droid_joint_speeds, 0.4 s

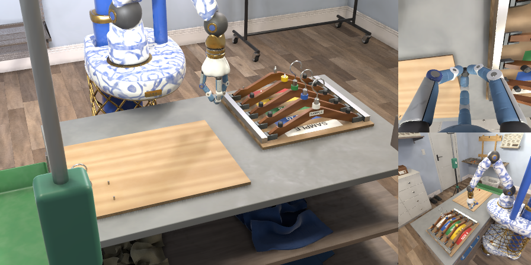R joints -22 26 17 126 -16 30 -2, 351 215 93, 0 -1 -100, 60 80 -1, 11, tips 0 -12 146, 12 7 147, -12 7 147. Torso joints 480. Base. Camera 1873 -360 921, -82 28 -51, 33 94 -2

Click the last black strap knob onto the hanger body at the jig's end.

[-0.43, 0.05, 0.20, -0.11, -0.14, 0.13, 0.02, 1.00, 0.000, 0.000, 0.000, 0.000, 0.000, 0.000, 0.000, 0.000, 0.000, 0.000, 0.000, 0.000, 0.000]
